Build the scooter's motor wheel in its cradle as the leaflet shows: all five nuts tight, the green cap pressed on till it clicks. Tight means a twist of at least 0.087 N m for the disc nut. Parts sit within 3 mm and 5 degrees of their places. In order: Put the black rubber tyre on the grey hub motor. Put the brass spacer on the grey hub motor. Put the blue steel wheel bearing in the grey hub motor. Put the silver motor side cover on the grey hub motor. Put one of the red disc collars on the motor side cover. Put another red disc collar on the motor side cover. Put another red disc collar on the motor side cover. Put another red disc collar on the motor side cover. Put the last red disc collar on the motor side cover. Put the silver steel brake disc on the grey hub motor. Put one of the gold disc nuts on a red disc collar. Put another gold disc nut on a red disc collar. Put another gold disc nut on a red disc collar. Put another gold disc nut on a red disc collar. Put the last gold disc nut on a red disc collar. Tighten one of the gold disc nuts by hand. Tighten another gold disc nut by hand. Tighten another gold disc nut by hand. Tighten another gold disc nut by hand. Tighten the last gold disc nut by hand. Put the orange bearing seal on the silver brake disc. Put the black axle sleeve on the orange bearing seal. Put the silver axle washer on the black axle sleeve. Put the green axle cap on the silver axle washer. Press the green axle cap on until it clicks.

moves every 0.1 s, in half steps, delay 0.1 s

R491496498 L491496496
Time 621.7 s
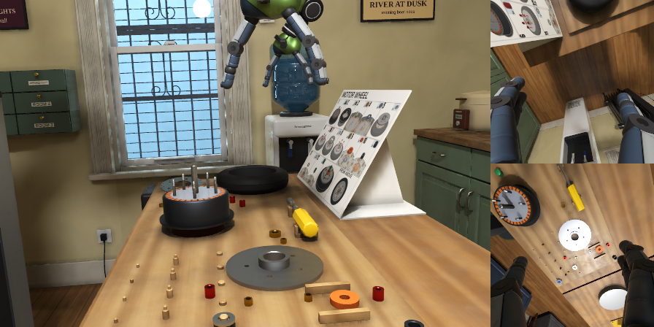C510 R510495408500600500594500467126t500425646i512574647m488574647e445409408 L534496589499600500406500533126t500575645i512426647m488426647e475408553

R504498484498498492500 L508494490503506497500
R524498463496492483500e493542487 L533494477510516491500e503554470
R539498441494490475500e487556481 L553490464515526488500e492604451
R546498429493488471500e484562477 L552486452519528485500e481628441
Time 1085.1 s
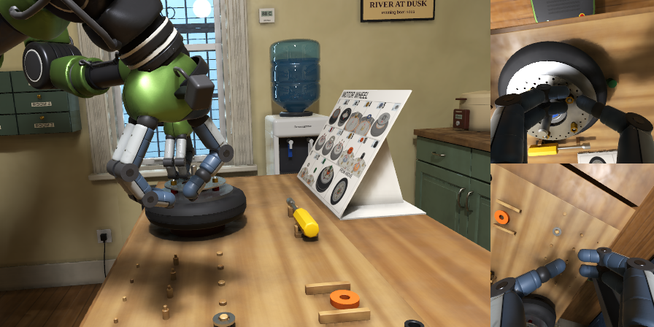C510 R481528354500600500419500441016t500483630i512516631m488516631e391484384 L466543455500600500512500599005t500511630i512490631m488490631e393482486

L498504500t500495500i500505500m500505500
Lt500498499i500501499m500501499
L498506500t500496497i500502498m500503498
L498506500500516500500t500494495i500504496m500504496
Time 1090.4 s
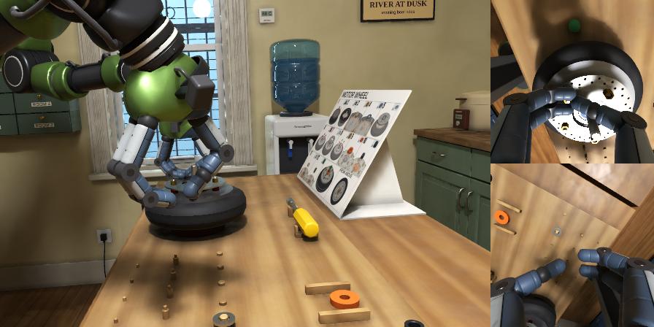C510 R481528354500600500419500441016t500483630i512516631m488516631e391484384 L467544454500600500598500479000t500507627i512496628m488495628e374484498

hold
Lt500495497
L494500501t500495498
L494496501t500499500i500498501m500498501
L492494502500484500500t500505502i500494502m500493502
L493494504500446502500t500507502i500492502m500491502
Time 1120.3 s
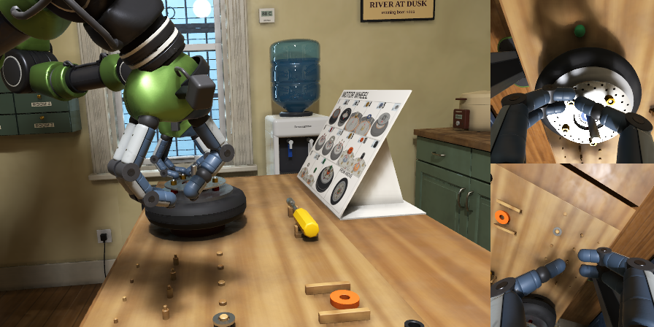C510 R481528354500600500419500441016t500483630i512516631m488516631e391484384 L466543456500600500599500487010t500514628i512491628m488483631e373484499

L498498500m500502500
Lt500500501i500497502
hold
hold
L496498501500476500500
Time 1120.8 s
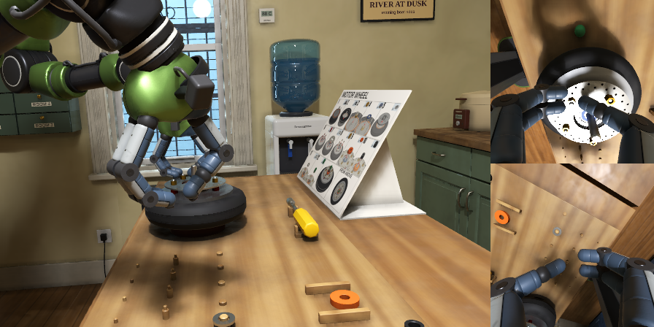C510 R481528354500600500419500441016t500483630i512516631m488516631e391484383 L466543455500600500599500487014t500516629i512486630m488485631e373484498

L496500501500452500500
L494500500500432500500
L494500500500426500500
L496498499500424498500
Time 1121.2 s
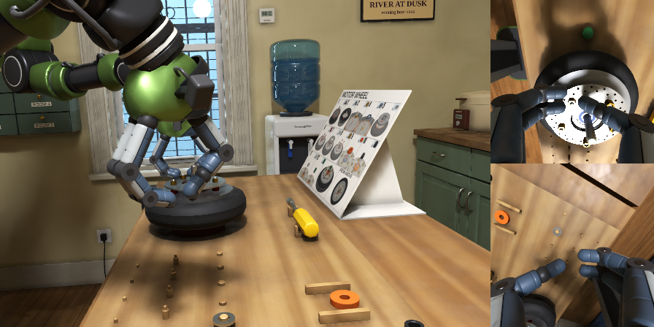C510 R481528354500600500419500441016t500483630i512516631m488516631e391484383 L466543456500600500599500512014t500516629i512485630m488485631e375484498

L496498499500424500500
L496498499500422500500
L496498499502426500500
L496498499502446500500
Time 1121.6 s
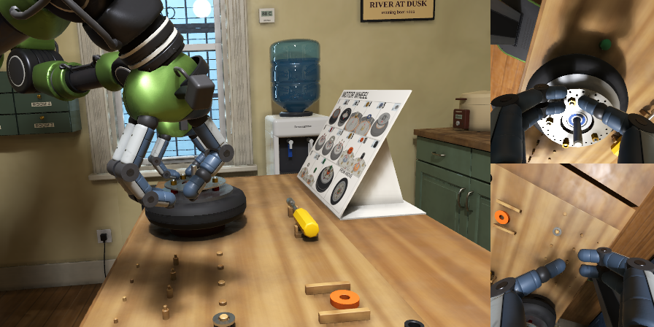C510 R481528354500600500419500441016t500483630i512516631m488516631e391484383 L465543455500600499585500553014t500516629i512485630m488485631e380484494

hold
hold
L499500502
hold
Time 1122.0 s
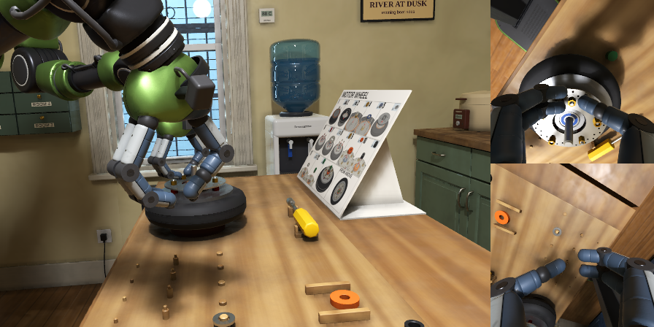C510 R481528354500600500419500441016t500483630i512516631m488516631e391484383 L465543455500600500574500567014t500516629i512485630m488485631e381484493

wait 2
Lt500496500i500504500m500504500
Lt500495500i500505500m500505500
Li500505500m500505500
Lt500495500i500505500m500505500
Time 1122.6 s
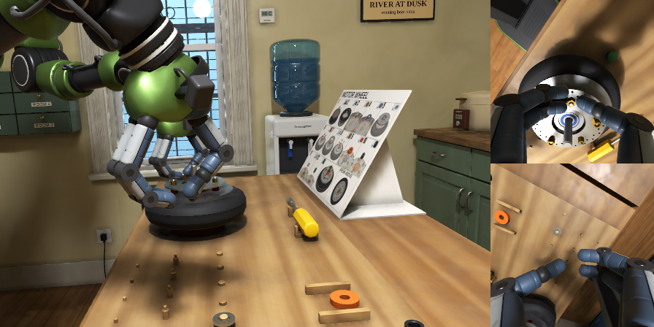C510 R481528354500600500419500441016t500483630i512516631m488516631e391484383 L465543455500600500574500567006t500512629i512489631m488488631e381484493

Lt500495500i500505500m500500499
Lt500501500i500505500m500499499
Lt500497498i500502499m500504498
Lt500496497i500501498m500506498
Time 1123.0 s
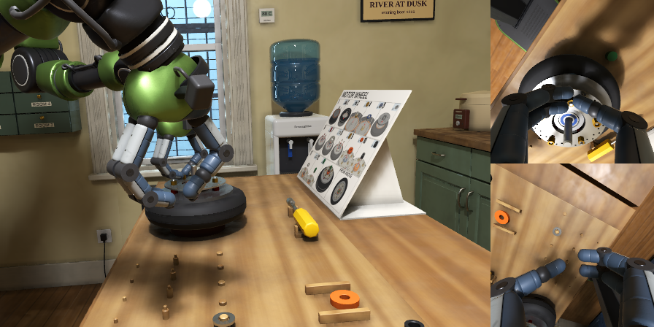C510 R481528354500600500419500441016t500483630i512516631m488516631e391484383 L465543455500600500574500567002t500510630i512494631m488488631e381484493

Lt500496498i500500499
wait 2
L498502500t500498499
L498506500
L498510500
L498512500
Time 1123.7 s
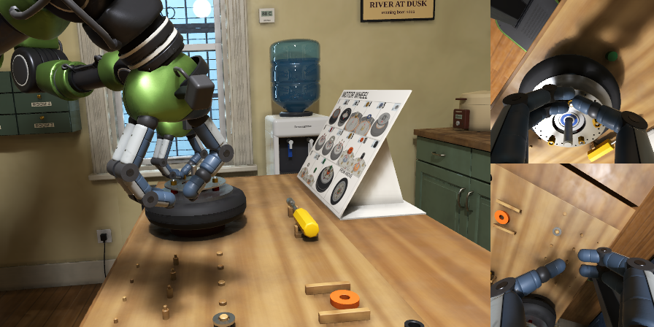C510 R481528354500600500419500441016t500483630i512516631m488516631e391484383 L465543455500600500574500567000t500508628i512495629m488489631e381484493

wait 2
Lm500506498
L498508500t500497500i500501500
hold
Lt500496499i500501499m500507497
L498508500500512500500
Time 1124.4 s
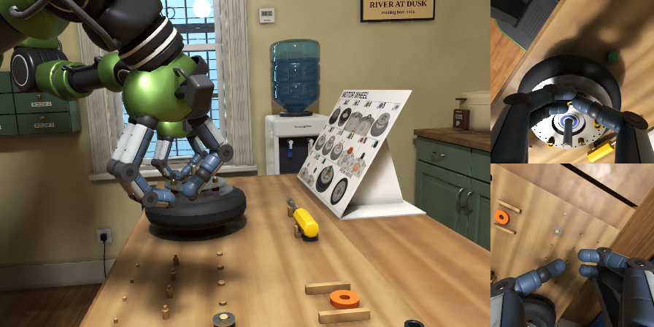C510 R481528354500600500419500441016t500483630i512516631m488516631e391484383 L465544455500600500574500567000t500508628i512496629m488489631e382484493

L499508502500536500500
L500508502500558500500t500495498i500502499m500509496
L501508504500572500500
L500508502500576500500
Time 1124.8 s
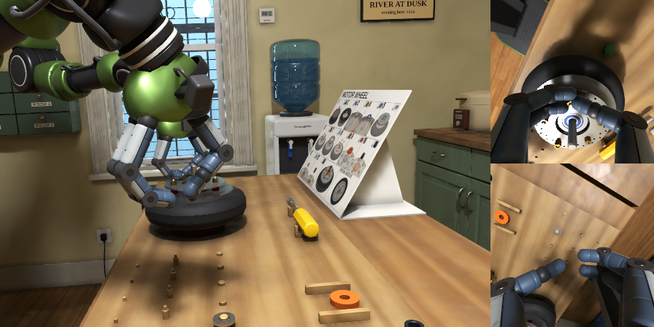C510 R481528354500600500419500441016t500483630i512516631m488516631e391484383 L466544455500600500589500546000t500507627i512497628m488489631e378484495

L500508502500578500500
L500508502502578500500
L500508502502580500500
L501508504501566498500t500495498m500510495
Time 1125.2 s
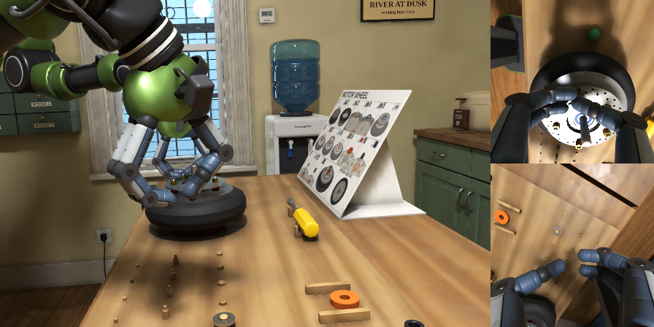C510 R481528354500600500419500441016t500483630i512516631m488516631e391484383 L466544455500600500600500505000t500507627i512497628m488489631e374484498

L499508504500542498500
Li500502499m500512494
hold
hold
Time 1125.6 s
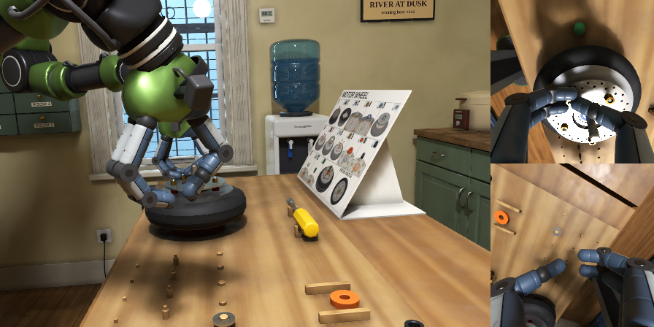C510 R481528353500600500419500441016t500483630i512516631m488516631e391484383 L467544455500600499599499487000t500507626i512497628m488488631e373484498

hold
L496506507t500497500i500501499m500509495
L496504507502502501500t500499500m500503499
L496500507t500501500i500499500m500499500
L496498507t500502500i500498500m500498500
L495496505t500504500i500496500m500496500
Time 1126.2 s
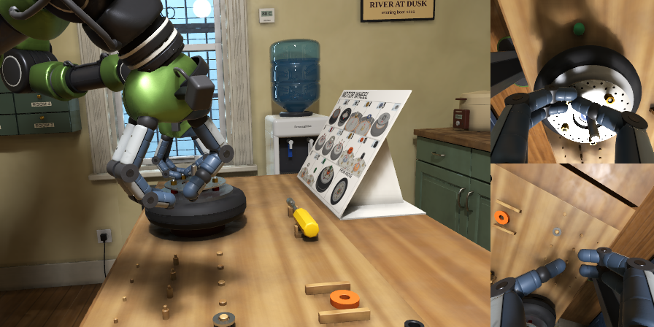C510 R481528353500600500419500441016t500483630i512516631m488516631e391484383 L467543455500600500599500486000t500508626i512497628m488487631e373484498

Lt500504500i500495500m500496500
Lt500506502i500491502m500496500
Li500492502m500500499
Lt500504502i500494502
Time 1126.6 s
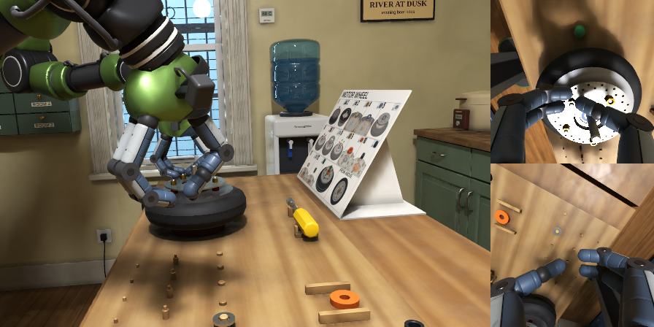C510 R481528354500600500419500441016t500483630i512516631m488516631e391484384 L466543456500600500599500486011t500514628i512489629m488483631e373484498

hold
Lt500501501
hold
L499498502500486498500
L496498501500464498500
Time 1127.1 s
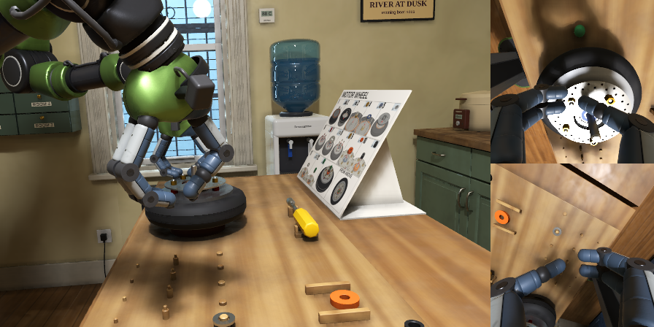C510 R481528354500600500419500441016t500483630i512516631m488516631e391484383 L466543456500600500599500487013t500516629i512486630m488485631e373484498

L494498501500444500500
L494500500500432500500
L496500499500428500500
L496500499500426500500
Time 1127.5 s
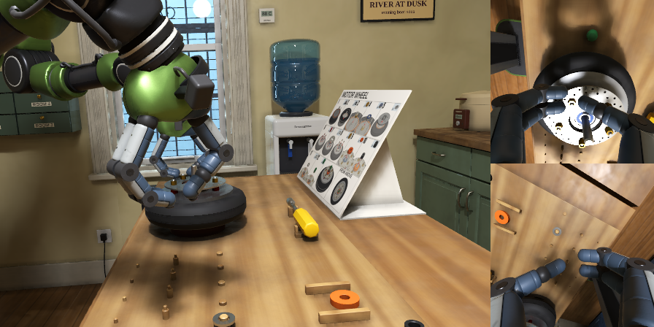C510 R481528354500600500419500441016t500483630i512516631m488516631e391484383 L466543456500600500598500521013t500516629i512486630m488485631e375484497

L496498499500426500500
L494498500500426500500
L496498499502438500500
L496498499502460500500
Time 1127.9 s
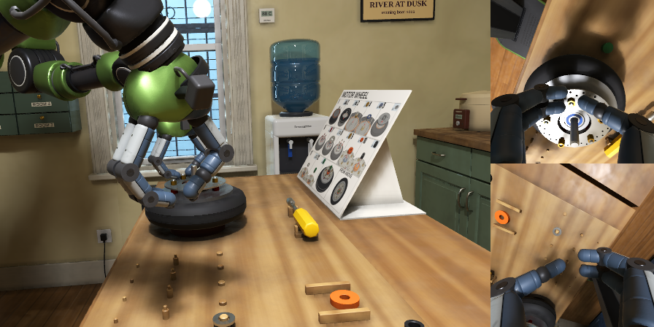C510 R481528354500600500419500441016t500483630i512516631m488516631e391484383 L465543455500600499581500558013t500516629i512486630m488485631e380484494

hold
L498500500500494500500
hold
hold
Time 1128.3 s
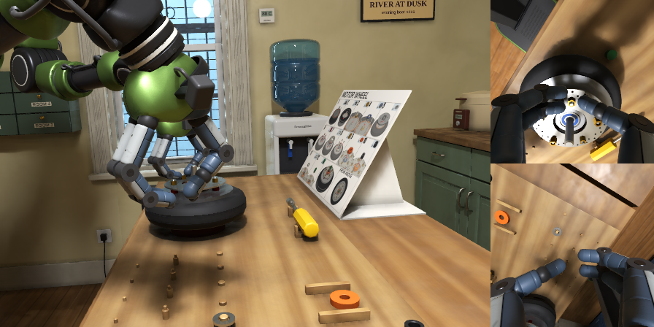C510 R481528354500600500419500441016t500483630i512516631m488516631e391484383 L465543455500600500576500565013t500516629i512486630m488485631e381484493

hold
Lt500496500i500504500m500504500
Lt500495500m500505500
Lt500495500i500504500m500505500
Lt500495500i500504500m500505500
Lt500498501i500504501m500501500
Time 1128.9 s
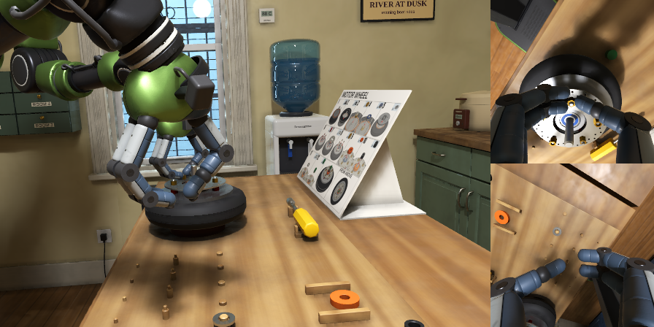C510 R481528354500600500419500441016t500483630i512516631m488516631e391484383 L465543455500600500576500565005t500511629i512490630m488489631e381484493

Lt500501500i500504500m500500499
Lt500499499i500499500m500502499
Lt500492495i500503497m500507497
Lt500486490i500508494m500512494
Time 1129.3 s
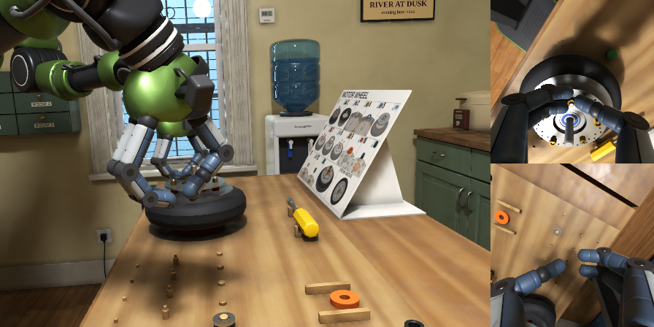C510 R481528354500600500419500441016t500483630i512516631m488516631e391484383 L465543455500600500576500565001t500509629i512493630m488489631e381484493

Lt500485489i500510493m500513492
Lt500488492i500507496m500514492
L496500501t500488492i500505498m500515491
Lt500487492m500516491
L496502501t500487491i500505497m500516490
L496504501t500486491i500505497m500517490
L496508501
L496512501
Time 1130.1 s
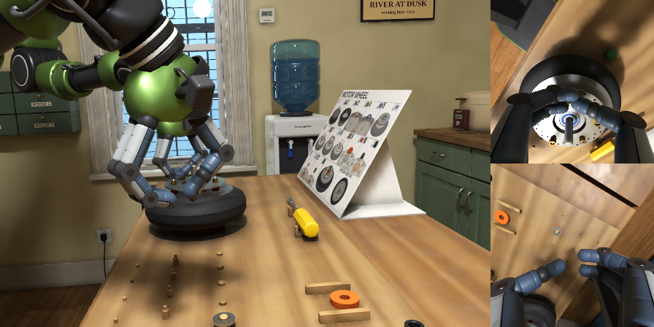C510 R481528354500600500419500441016t500483630i512516631m488516631e391484384 L465543455500600500576500564000t500507627i512500627m488489631e381484494

L496514501
hold
hold
Li500505497m500518489
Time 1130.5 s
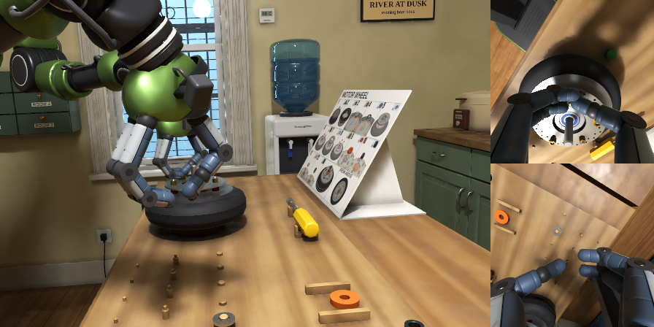C510 R481528354500600500419500441016t500483630i512516631m488516631e391484383 L465543455501600500576500564000t500507627i512500627m488488631e381484493

hold
hold
L496512501500524502500
L499512502500548502500
L499512502500568502500
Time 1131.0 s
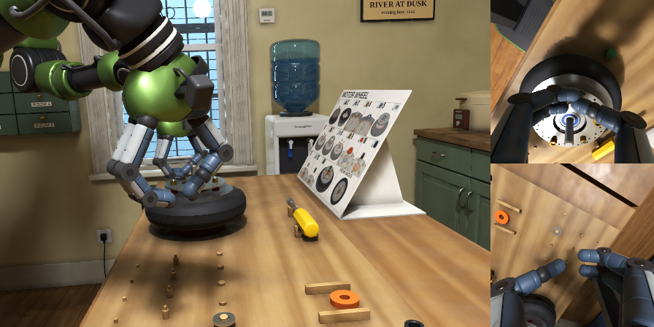C510 R481528354500600500419500441016t500483630i512516631m488516631e391484383 L466543455500600499582500557000t500506627i512500627m488488631e380484494

L499512502502576500500t500487493m500519488
L500512502502578500500
L500510502502578500500
L500510500500578500500
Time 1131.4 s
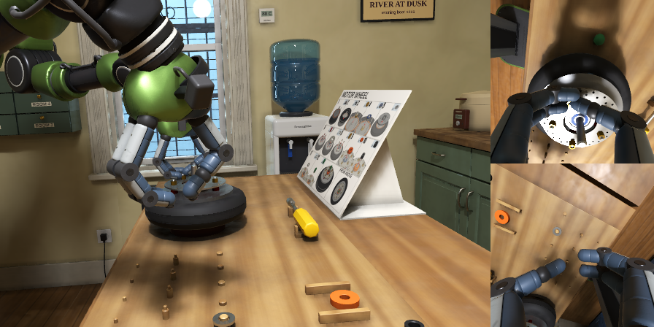C510 R481528354500600500419500441016t500483630i512516631m488516631e391484383 L466543456500600500598500518000t500507627i512500627m488488631e375484497

L500510502500574500500
L499510502500556498500
hold
hold
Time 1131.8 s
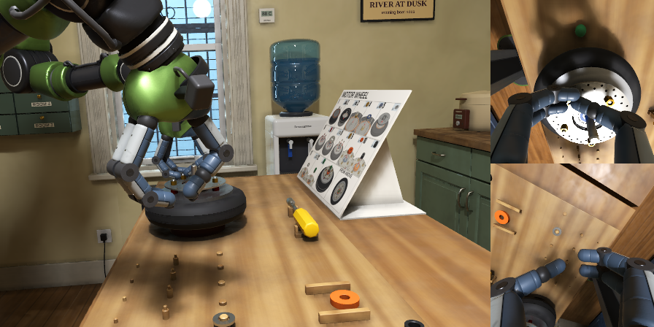C510 R481528354500600500419500441016t500483630i512516631m488516631e391484383 L467544456500600499599500485000t500506627i512500627m488488631e373484498

hold
Lt500488493m500520486
hold
L496508501t500494497i500503498m500511494
L496504501t500499500i500501500m500501500
L496502501t500502500i500498500m500499500
L496498501t500503500i500497500m500497500
